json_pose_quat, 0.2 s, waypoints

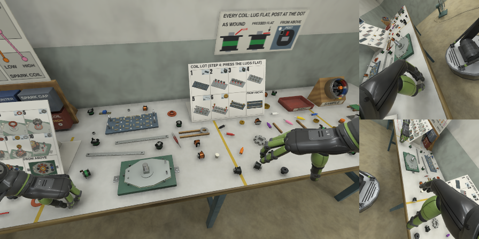R 362 -249 1015, 1 0 -100, 38 93 1, 96, tips 15 -12 123, 21 106 124, 4 106 125, -13 107 122, -28 104 102. L 281 399 823, -1 0 -100, -37 93 0, 7, tips 15 -36 125, 24 -54 125, 6 -63 126, -10 -40 64, -21 -39 58. Base. Head 6 41. Camera 104 9 1383, 75 7 -66, 10 -100 0
{"right": {"position": [0.362, -0.249, 1.015], "rotation": [0.006, 0.192, 0.981, 0.002], "gripper": 0.096, "thumb": [0.015, -0.012, 0.123], "index": [0.021, 0.106, 0.124], "middle": [0.004, 0.106, 0.125], "ring": [-0.013, 0.107, 0.122], "little": [-0.028, 0.104, 0.102]}, "left": {"position": [0.281, 0.399, 0.823], "rotation": [0.004, 0.190, -0.982, 0.001], "gripper": 0.007, "thumb": [0.015, -0.036, 0.125], "index": [0.024, -0.054, 0.125], "middle": [0.006, -0.063, 0.126], "ring": [-0.010, -0.040, 0.064], "little": [-0.021, -0.039, 0.058]}, "base": [0.000, 0.000, 0.000], "head": [0.099, 0.719]}

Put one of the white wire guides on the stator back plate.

{"right": {"position": [0.362, -0.250, 1.015], "rotation": [0.005, 0.200, 0.980, 0.003]}, "left": {"position": [0.282, 0.399, 0.862], "rotation": [0.004, 0.190, -0.982, 0.002], "gripper": 0.000, "thumb": [0.016, -0.046, 0.122], "index": [0.023, -0.049, 0.123], "middle": [0.006, -0.055, 0.123], "ring": [-0.010, -0.040, 0.059], "little": [-0.021, -0.039, 0.054]}, "head": [0.101, 0.718]}
